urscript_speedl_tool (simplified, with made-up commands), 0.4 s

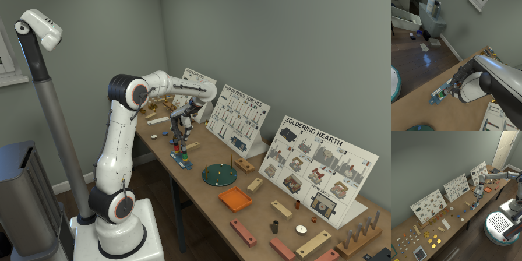R -107 662 1167, 0 100 0, -80 0 60, 9, tips 21 52 177, 34 82 178, 9 83 178, -14 57 88, -30 57 79. Base. Camera 827, -3 48 88, 100 7 0

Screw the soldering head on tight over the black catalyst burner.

speedl(in_tool([0.001, -0.003, 0.000, -0.01, 0.00, 1.23]), a=5)
rq_move(255)
set_thumb([0.000, 0.000, 0.000])
set_index([0.000, 0.000, 0.000])
set_middle([0.000, 0.000, 0.000])
set_ring([-0.001, 0.003, -0.011])
set_little([-0.002, 0.004, -0.010])
set_base([0.000, 0.000, 0.000])
